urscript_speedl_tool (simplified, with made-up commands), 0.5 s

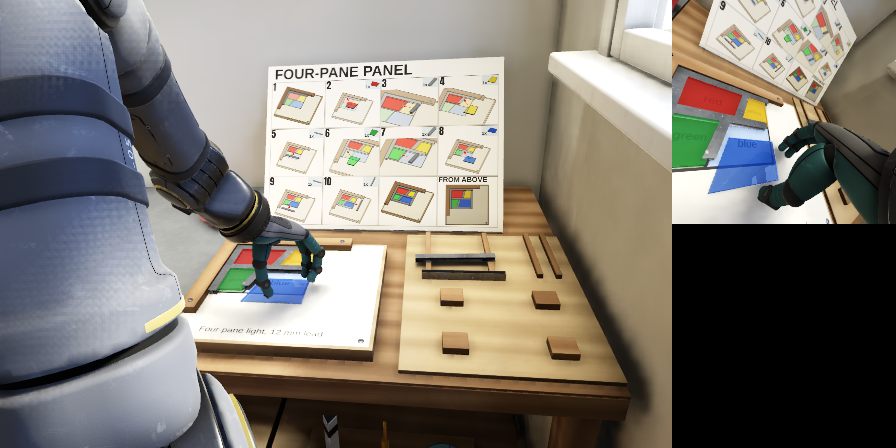R -89 362 576, 0 100 0, 80 0 60, 50, tips 13 9 104, 20 71 105, 5 72 105. Base. Camera 1269, -3 44 90, 100 7 0

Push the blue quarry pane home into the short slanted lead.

speedl(in_tool([-0.011, 0.003, 0.029, 0.00, 0.00, 0.41]), a=5)
rq_move(138)
set_thumb([0.000, 0.014, -0.001])
set_index([0.000, -0.011, 0.000])
set_middle([0.000, -0.011, -0.001])
set_base([0.000, 0.000, 0.000])
